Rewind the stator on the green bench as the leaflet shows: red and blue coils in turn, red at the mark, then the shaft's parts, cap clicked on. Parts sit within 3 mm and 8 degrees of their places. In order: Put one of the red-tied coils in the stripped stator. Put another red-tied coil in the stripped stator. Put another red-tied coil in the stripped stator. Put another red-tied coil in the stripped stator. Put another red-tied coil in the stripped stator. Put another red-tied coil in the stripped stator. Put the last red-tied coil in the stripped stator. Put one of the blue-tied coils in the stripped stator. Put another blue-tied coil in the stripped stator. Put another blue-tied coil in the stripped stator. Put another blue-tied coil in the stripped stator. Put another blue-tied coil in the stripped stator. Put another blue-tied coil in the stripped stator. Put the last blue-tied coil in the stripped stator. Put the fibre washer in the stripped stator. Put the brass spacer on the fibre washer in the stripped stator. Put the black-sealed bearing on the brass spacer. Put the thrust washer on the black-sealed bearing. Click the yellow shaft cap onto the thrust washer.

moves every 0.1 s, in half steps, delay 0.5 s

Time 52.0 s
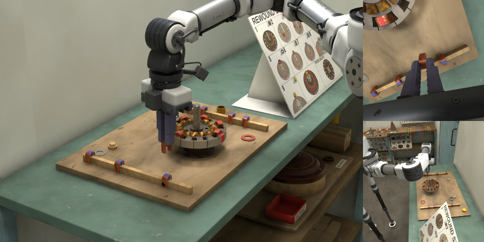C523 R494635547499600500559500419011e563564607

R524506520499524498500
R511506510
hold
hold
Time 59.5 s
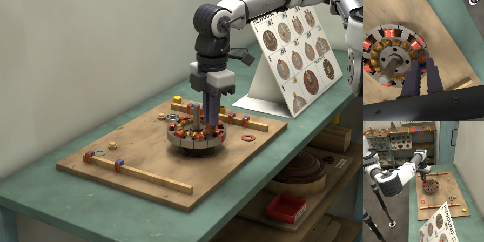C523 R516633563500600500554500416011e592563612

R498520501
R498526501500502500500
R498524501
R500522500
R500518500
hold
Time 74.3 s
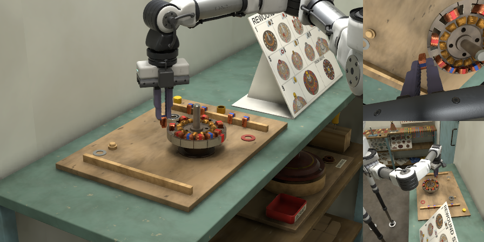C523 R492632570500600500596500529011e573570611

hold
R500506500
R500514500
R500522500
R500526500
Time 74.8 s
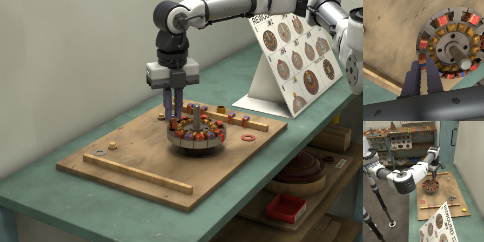C523 R494633571500600500594500534011e575570612

R500524500
R500520500
R500514500
hold
hold
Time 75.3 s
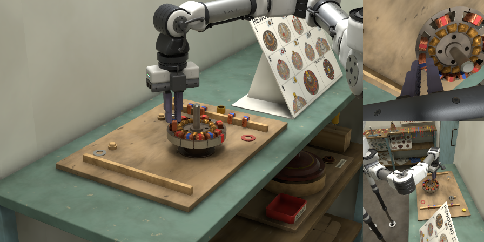C523 R494636571500600500594500534011e575572612

R500500500
hold
R500500500500500500511
hold
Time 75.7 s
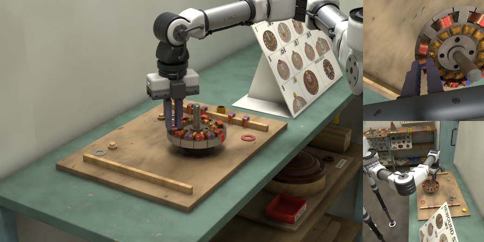C523 R494640571500600500594500534011e575574612

hold
hold
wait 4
R500488504500502500500
R501476509500504500500
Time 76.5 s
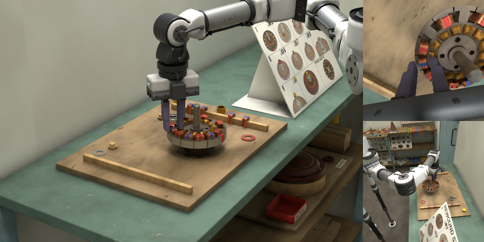C523 R494640571500600500594500534022e575574612

R504468526501510502500
R508468547500520500500
R513476574500530500500
R515486592500538500500
R518500604500544500500
R519510609500546500500
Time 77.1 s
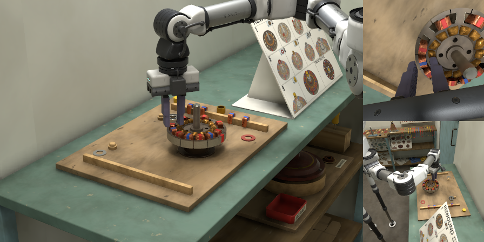C523 R495636573500600500595500531022e576572612

R518522611500546500500
R518528611500546500500
R518534611500548500500
R519536609500546500500
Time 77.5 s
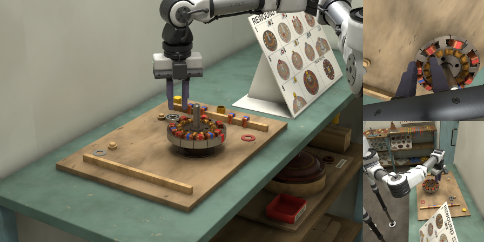C523 R497633590500600500600500506022e585570613

R518536600502542499500
R514534586503536501500
R510528562503526501500
R507522538501516502500
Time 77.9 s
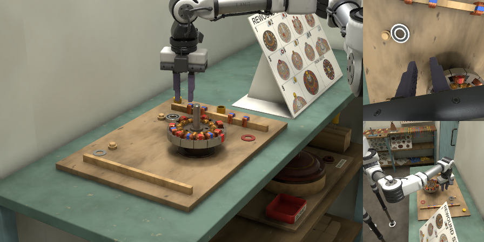C523 R501638612500600499597500474022e592573614

R503514517500508500500
hold
R498500501
hold
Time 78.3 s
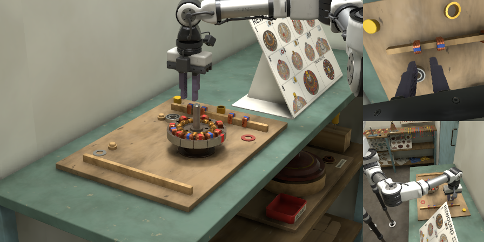C523 R504645630500600500587500450022e593577614

hold
R499508498500498500500
R499514498
R500518500
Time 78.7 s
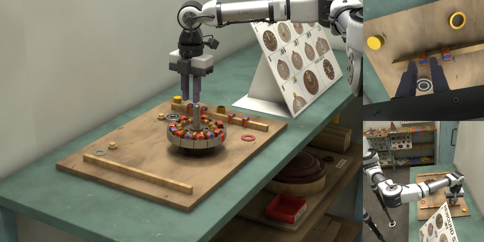C523 R504646632500600500585500447022e593578615

R500514500
R500508500
hold
hold
R500500500500500500478
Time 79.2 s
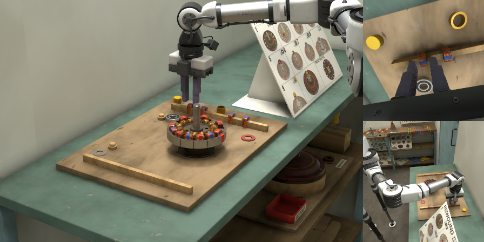C523 R504648632500600500585500448022e593579615

hold
hold
hold
hold
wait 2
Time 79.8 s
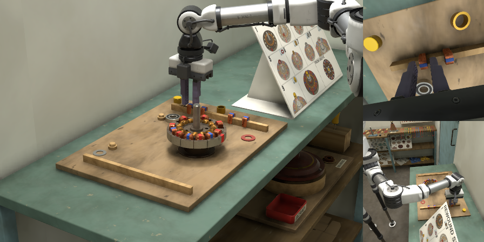C523 R504650632500600500585500448022e593580615

hold
R500482500
R501462497
R499450491
R496452479e503482498
R492458458
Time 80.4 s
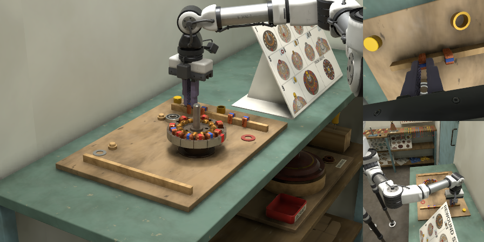C523 R504650632500600500585500448011e593580615

R488460439
R485466420
R484470406
R483476402
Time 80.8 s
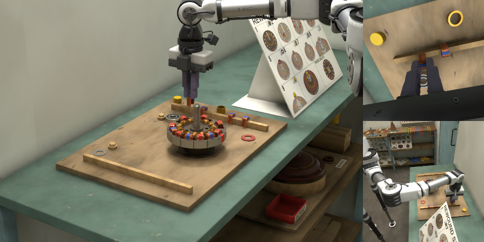C523 R504641630500600500585500448011e593576614

R482480403500500500500
R482488403
R483494405
R485500412
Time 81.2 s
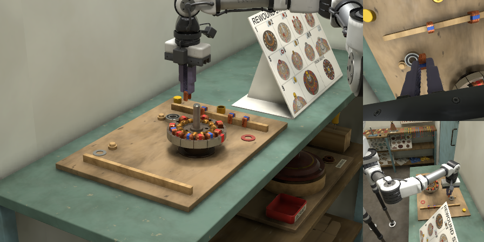C523 R501634615500600500585500448011e592571614

R487504426
R489508445
R493510467
R498508485
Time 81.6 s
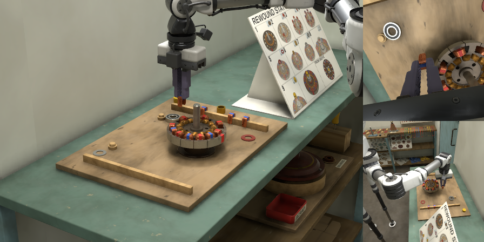C523 R498631596500600500585500448011e587568613

hold
hold
hold
R500508500
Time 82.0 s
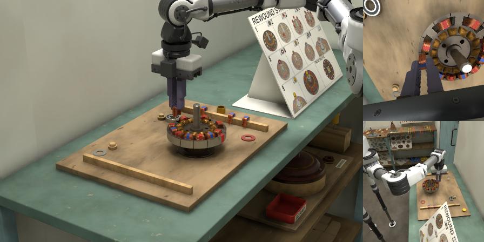C523 R496633584500600500585500448011e582567612

R498518501
R497526499
R498526501
R500522500
R500518500
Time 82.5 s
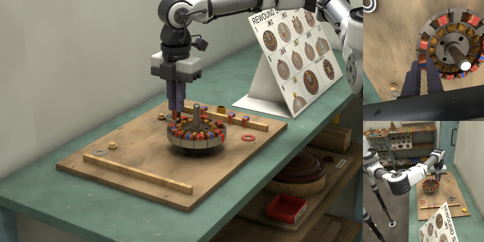C523 R496633583500600500585500448011e581568612

hold
hold
R500500500
hold
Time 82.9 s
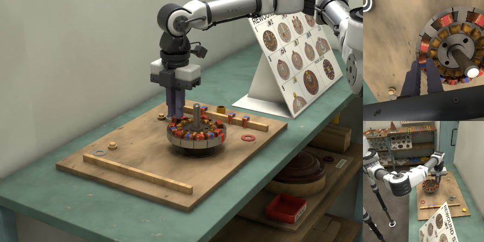C523 R495639583500600500585500448011e581570613

hold
R500500500500500500511
hold
hold
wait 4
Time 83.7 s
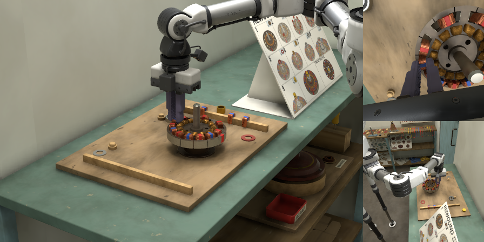C523 R495640583500600500585500448011e581571613

hold
R502488503
R504478507
R509476522
R516486540
R526496564
R534504580
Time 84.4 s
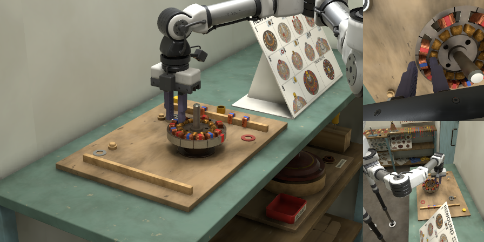C523 R495640583500600500585500448022e581571613

R539514592
R541520595
R541526595
R540528593
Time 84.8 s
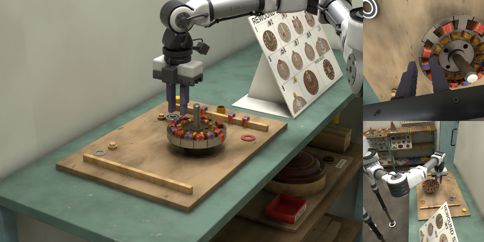C523 R498636589500600500585500448022e586569613

R535528586
R531528575
R522524554
R514518534
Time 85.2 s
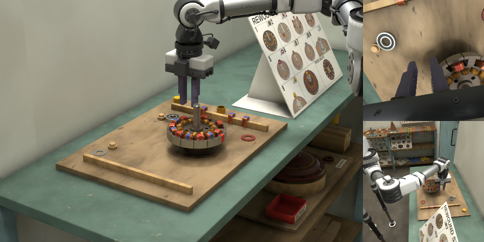C523 R505639607500600500585500448022e597572614

R505510516
hold
hold
hold
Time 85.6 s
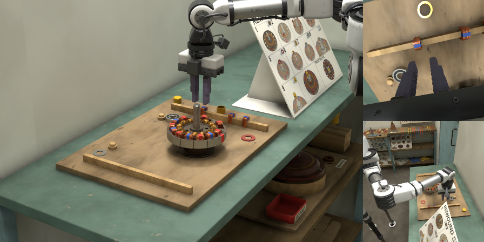C523 R512644623500600500585500448022e602576614

hold
R500510500
R502518499
R502520499
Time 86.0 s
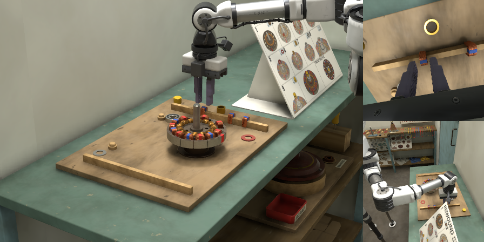C523 R513646626500600500585500448022e603577614

R500512500
R500506500
hold
hold
R500500500500500500478
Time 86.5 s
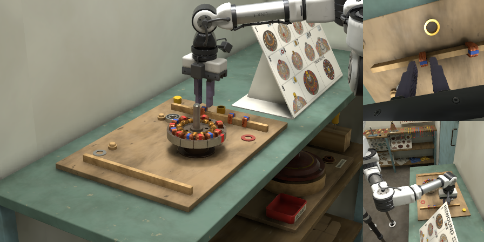C523 R513648626500600500585500448022e603578614

hold
hold
hold
hold
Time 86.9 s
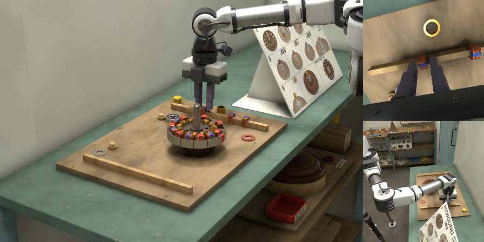C523 R513650626500600500585500448022e603578614

hold
hold
hold
R500482500
R500462500
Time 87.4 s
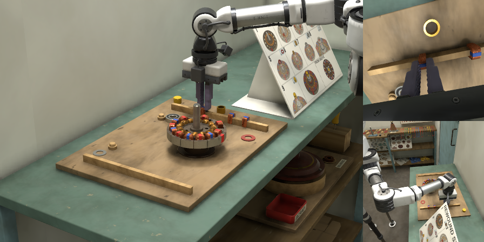C523 R513650626500600500585500448011e603578614

R497450492500506500500
R496452479500514500500
R492458460500528500500
R489462441500542500500
R485468424500554500500
R484472414500560500500
R481478410498562501500
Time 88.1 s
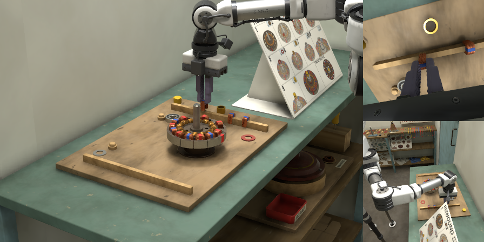C523 R513643625500600500584500445011e603574614

R481484410498562501500
R484490418500558500500
R486494429500552500500
R489500448498538501500
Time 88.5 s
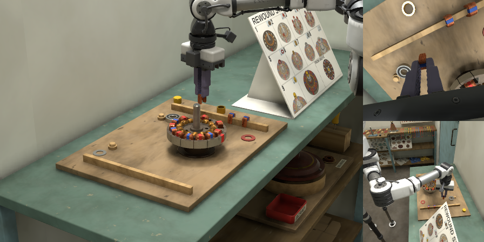C523 R511635613500600501563501423011e601567613

R494506468498524501500e488502500
R498506485e494508501
hold
hold
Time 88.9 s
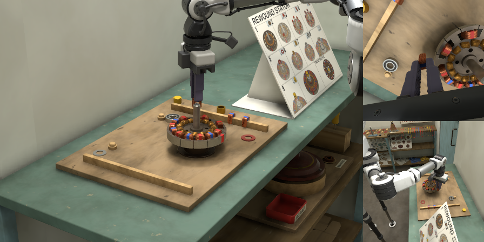C523 R507632596500600501527501404011e595562611

hold
R498510501500502500500
R499520503
R499526503
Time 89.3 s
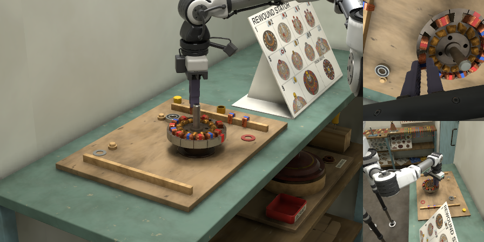C523 R506633590500600500512500401011e594562611

R499526503
R500522500
R500518500
R500510500
hold
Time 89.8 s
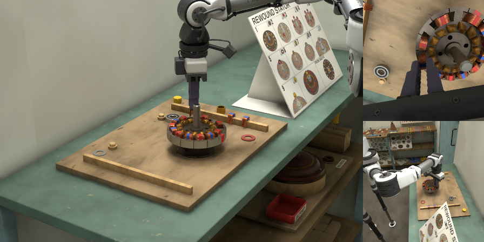C523 R506635590500600500512500401011e593564612

hold
R500500500500500500511
hold
hold
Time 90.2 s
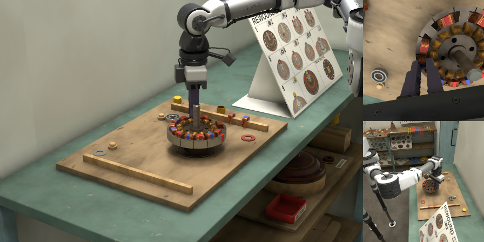C523 R506640590500600500512500401011e593565612

hold
hold
hold
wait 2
R506476506500494500500
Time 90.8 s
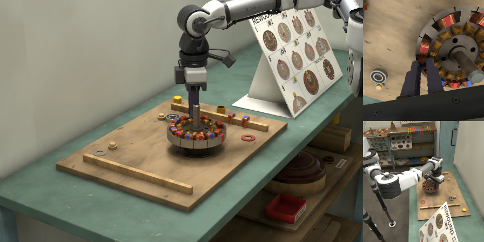C523 R506640590500600500512500401022e593565612

R515454512500486500500
R529456527500472500500
R542478540500458500500
R553502554499446498500
R559516560499440498500
R563530562502438499500
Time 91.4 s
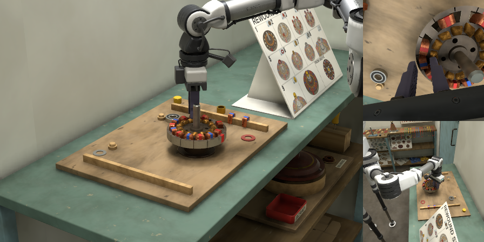C523 R507637591500600500514500401022e595564612

R562540561500438500500
R557544557500442500500
R548542550500450500500
R534538535502462499500
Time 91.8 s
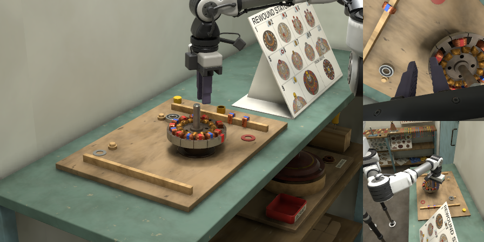C523 R515633599500600500544500410022e607566611

R521530522502476499500
R511520510
R505508504
R501500502500500500500
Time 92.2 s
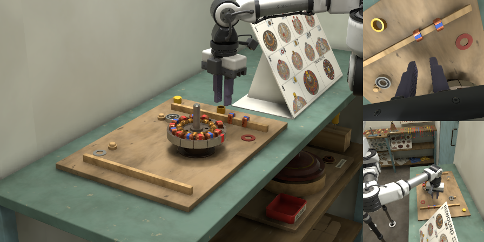C523 R527641611499600500576500435022e619573610

hold
hold
R500508500500498500500
R500516500
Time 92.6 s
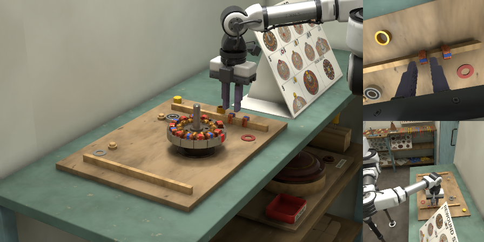C523 R531646615500600500585500447022e621575610

R500518500
R500514500
hold
hold
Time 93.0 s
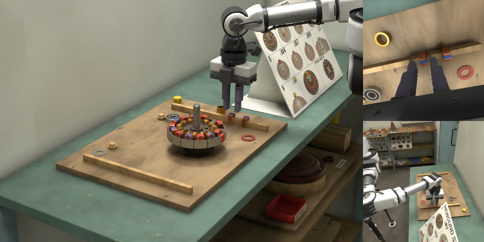C523 R531647615500600500585500447022e621575610

hold
R500500500500500500478
hold
hold
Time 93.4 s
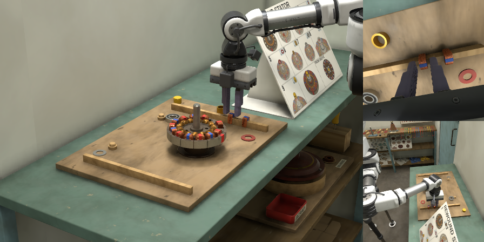C523 R531650615500600500585500448022e621577610

hold
hold
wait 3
R500482500
R499462498
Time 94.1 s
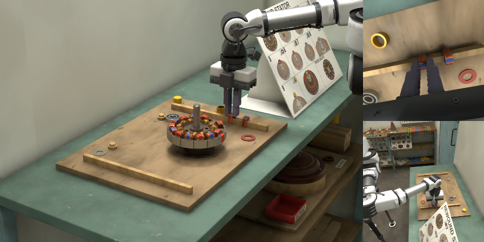C523 R531650615500600500585500448011e621577610

R497452495500494500500
R495456489500486500500
R492460479500472500500
R485464469500458500500
R481470458499446498500
R477474453499440498500
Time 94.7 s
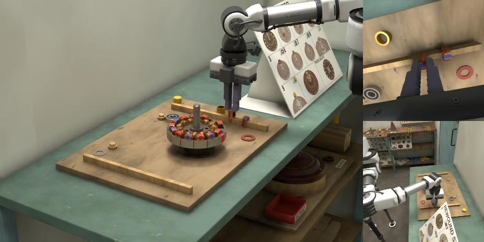C523 R531644615500600500586500449011e621574609

R476478451500438500500
R477482453500436500500
R479486452500436500500
R478490450500436500500
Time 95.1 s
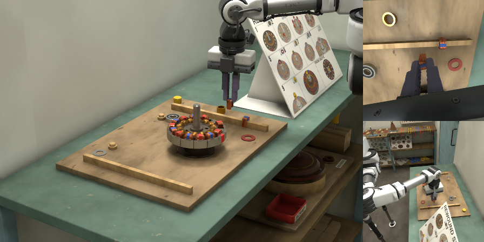C523 R528636609500600500596500473011e619571610

R478494450500436500500
R477496453499438498500
R480500456499444498500
R483502461500452500500
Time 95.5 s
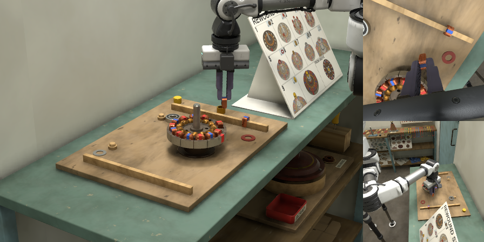C523 R524632599500600500598500517011e614570611

R487506472498464501500
R492508484498476501500
R496506493
hold
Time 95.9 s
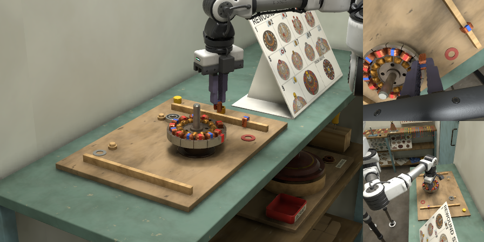C523 R520632590500600500582500557011e607571612

R500500500
hold
hold
R500510500502500499500
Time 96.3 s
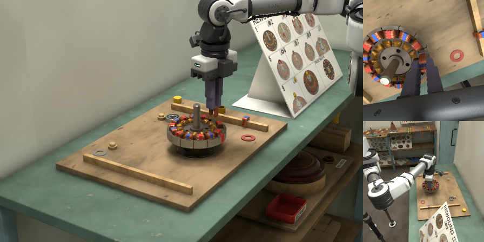C523 R518633586500600500570500571011e605573613

R500520500
R498526501
R500526500
R500522500
R500518500
hold
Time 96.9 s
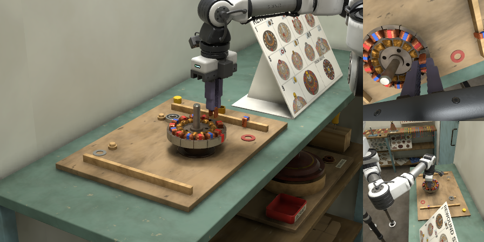C523 R518634586500600500570500571011e604573613

hold
hold
R500500500500498500511
hold
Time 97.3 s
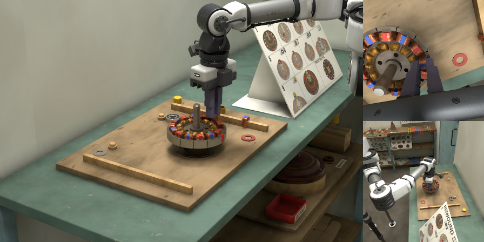C523 R518639586500600500570500571011e604575614

R500500500500500500500
hold
hold
hold
hold
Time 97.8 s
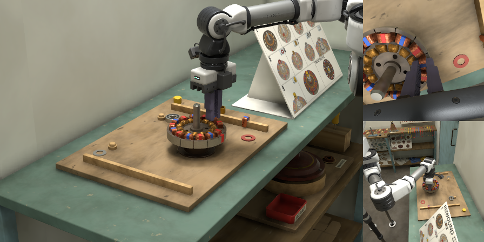C523 R518640586500600500570500572011e604576614

hold
R504478502500506500500
R508458509500514500500
R516456518500528500500
R523472526500542500500
R532488532500554500500
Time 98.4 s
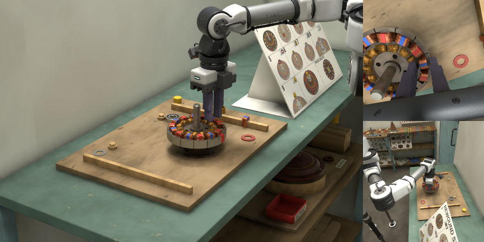C523 R518640586500600500570500571022e604576614

R536498539500560500500
R539510539500564500500
R537520540500564500500
R536526539500564500500
